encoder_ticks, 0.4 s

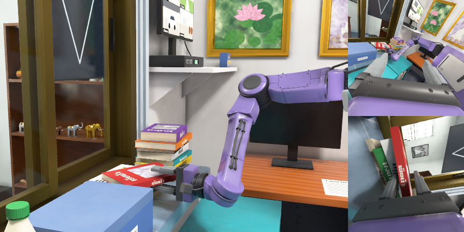R joints 86 60 47 96 -44 113 9, 550 -525 87, 61 -79 0, 0 0 100, 42. L joints 134 42 34 94 59 -86 106, 493 92 377, -21 -97 -7, -96 20 21, 94. Torso joints 787. Camera 963 394 410, -45 -88 -14, -89 45 1
3027,2734,2578,3142,1544,3331,2155,42,3569,2530,2439,3114,2722,1068,3250,94,787

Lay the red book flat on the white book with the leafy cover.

2993,2583,2631,2969,1690,3509,2042,42,3569,2530,2439,3114,2722,1068,3250,94,787
